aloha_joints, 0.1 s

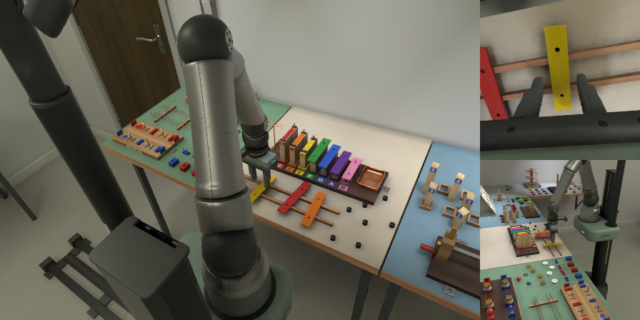R joints -38 26 -15 129 15 26 16, 393 161 53, 0 0 -100, 10 99 0, 42. Torso joints 508. Base. Camera -235 -284 810, 59 48 -65, 55 -83 -12
[-0.659, 0.461, -0.264, 2.250, 0.269, 0.457, 0.283, 0.38, 0.508, 0.000, 0.000, 0.000]

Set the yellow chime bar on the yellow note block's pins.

[-0.651, 0.471, -0.257, 2.249, 0.274, 0.448, 0.276, 0.38, 0.508, 0.000, 0.000, 0.000]
